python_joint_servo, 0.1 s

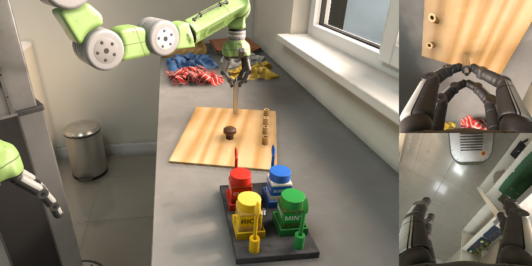R joints -23 -43 95 66 73 -163 6, 382 -67 138, 0 0 -100, 0 100 0, 126, tips 18 -74 147, 18 74 147, -18 74 147, -18 -74 147. L joints 87 22 57 27 51 -136 19, 114 737 125, 0 0 -100, -58 -81 0, 11, tips 18 15 146, 18 -13 145, -18 -3 146, -18 6 146. Torso joints 740. Base. Camera 900 -95 508, -68 57 -46, 65 76 -2
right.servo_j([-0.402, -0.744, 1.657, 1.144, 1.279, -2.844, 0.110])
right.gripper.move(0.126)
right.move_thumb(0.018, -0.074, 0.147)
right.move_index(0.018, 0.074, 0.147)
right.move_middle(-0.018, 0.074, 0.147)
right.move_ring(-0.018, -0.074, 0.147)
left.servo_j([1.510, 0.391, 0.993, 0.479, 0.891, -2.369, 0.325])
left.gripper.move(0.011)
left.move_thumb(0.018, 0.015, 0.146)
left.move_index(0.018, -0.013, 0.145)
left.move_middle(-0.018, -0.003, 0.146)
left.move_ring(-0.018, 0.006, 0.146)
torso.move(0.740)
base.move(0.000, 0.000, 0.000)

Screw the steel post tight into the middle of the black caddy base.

right.servo_j([-0.400, -0.744, 1.656, 1.145, 1.280, -2.844, 0.108])
left.servo_j([1.460, 0.278, 1.163, 0.460, 0.943, -2.442, 0.462])
left.gripper.move(0.000)
left.move_thumb(0.018, -0.008, 0.134)
left.move_index(0.018, 0.019, 0.127)
left.move_middle(-0.018, 0.030, 0.123)
left.move_ring(-0.018, -0.026, 0.125)
